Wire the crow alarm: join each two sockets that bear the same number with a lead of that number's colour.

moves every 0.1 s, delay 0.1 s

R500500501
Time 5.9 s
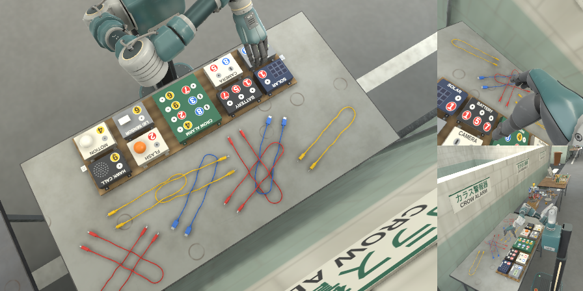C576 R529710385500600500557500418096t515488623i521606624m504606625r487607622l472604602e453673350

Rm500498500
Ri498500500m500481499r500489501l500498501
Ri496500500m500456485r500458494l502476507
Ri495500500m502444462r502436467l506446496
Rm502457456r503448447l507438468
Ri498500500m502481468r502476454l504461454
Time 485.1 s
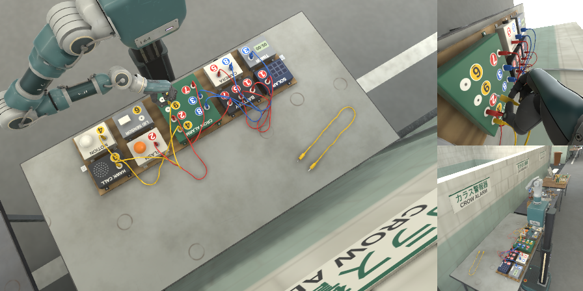C576 R455770359539575446581500559000t517535606i519556608m506545563r490544555l478542550e352707329

R493513502482494487500
R496515501485495489500t501508496
R499511500490496492500e499504507
hold
Rt501509496
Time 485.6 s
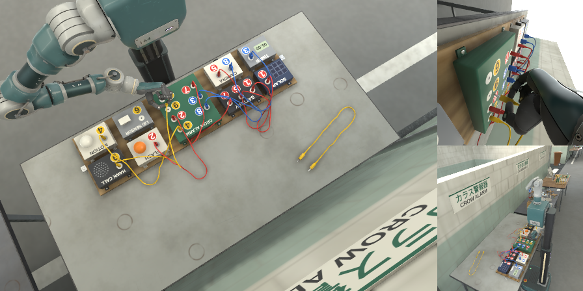C576 R453775359557550434576500566000t517535606i520556609m506545563r490544555l478542550e348706336

R502499500t501508496
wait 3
R501499501
hold
R501499501
hold
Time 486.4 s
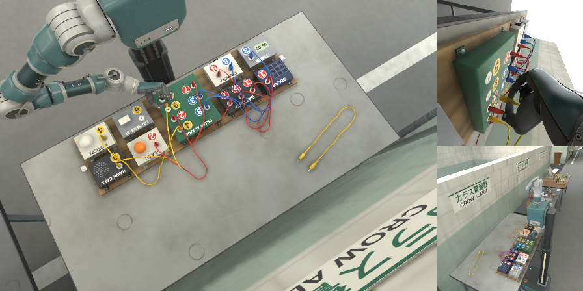C576 R453775359557550434576500566000t517535606i520556609m506545563r490544555l478542550e348707337

hold
R503504498494500497500t501509495i501491494
R504508496490500495500i501490494
R504506497493499496500
Rt501510495
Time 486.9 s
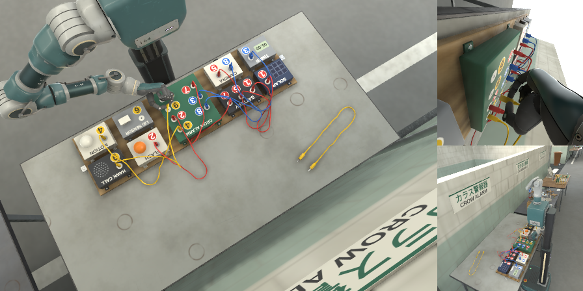C576 R454776358559541430576502565000t517535606i521556609m506545563r490544555l478542550e349709338

R501500500499500500500
hold
hold
R502500500503500499500
R503500500505500498500
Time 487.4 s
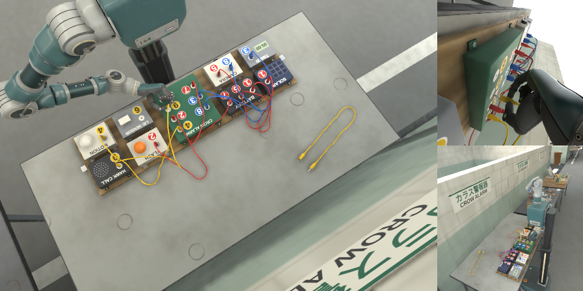C576 R454776358559540430575502566000t517535606i521556609m506545563r490544555l478542550e349709338

R502503500
R501505500
hold
hold
R501500501500501500500
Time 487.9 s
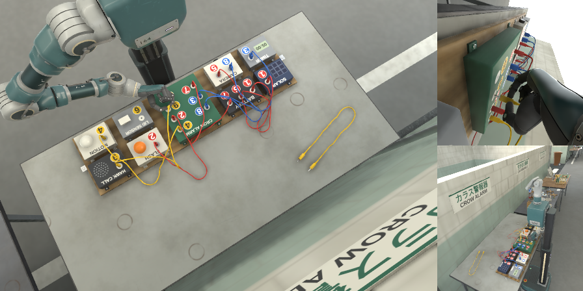C576 R454777357560542432575499566000t517535606i521556609m506545563r490544555l478542550e350710337

hold
hold
hold
R499501501
R498501502t501508496i499492494
R497501502t501507497i499492495
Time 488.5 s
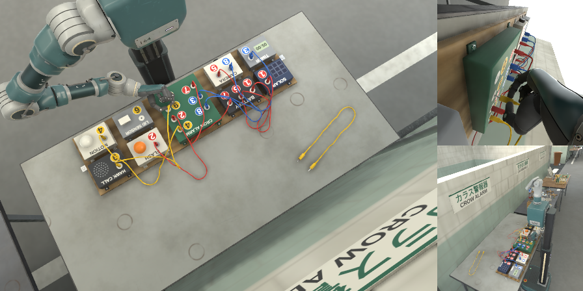C576 R454777357560542431576498565000t517535606i521556609m506545563r490544555l478542550e350710337

R498501502
R498501502t501506497
R498501502501500499500i501493496
Rt501507496i502492495
R500501500500500500500t501508496i502491494
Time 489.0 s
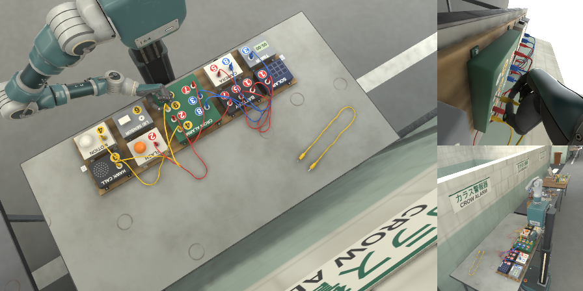C576 R452778358560542432576498565001t516535606i518556609m506545563r490544555l478542550e350709337

Rt501509496i502490494
Rt501510495i502489493
Rt502512494i503488492
R502500500500500502500
R502501500500500503500
